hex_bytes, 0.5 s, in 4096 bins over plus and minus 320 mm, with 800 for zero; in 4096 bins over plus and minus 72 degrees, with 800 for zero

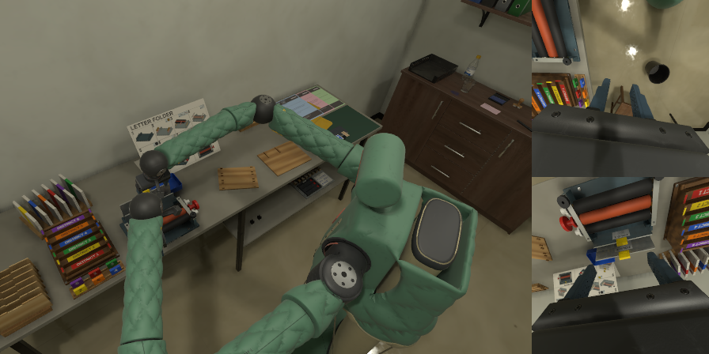R -346 971 826, -23 93 28, -77 0 -64, 90. L -263 948 555, 1 100 -1, 47 -1 -88, 36. Base. Camera 2052, 7 72 69, 100 -9 0

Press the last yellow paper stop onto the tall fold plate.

8047FE8028008008002D97FF7FF801800800800ABF800800800
